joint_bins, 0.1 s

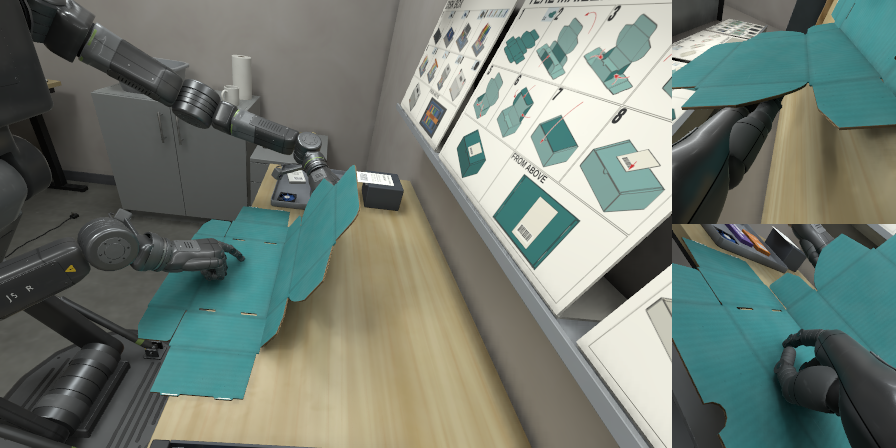R joints 9 21 -44 108 9 -46 17, 401 -6 810, 24 19 -95, 78 54 30, 0, tips 33 78 94, 28 110 121, 5 40 64, -10 38 58, -22 37 54. L joints 53 24 -47 40 120 -54 -119, 646 163 873, 53 -33 -78, -2 92 -40, 29, tips 55 -104 74, 27 -143 97, 4 -153 102, -18 -145 97, -40 -123 85. Torso joints 359. Base. Camera 591 -503 1303, 7 83 -55, 99 0 13

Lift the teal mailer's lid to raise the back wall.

128 128 128 128 128 128 128 0 128 128 128 128 128 128 128 128 128 128 128 128 128 128 128 130 135 119 145 128 128 133 76 128 128 128 128 128 128 128 128 128 128 128 128 128 128 128 128 128 128 128
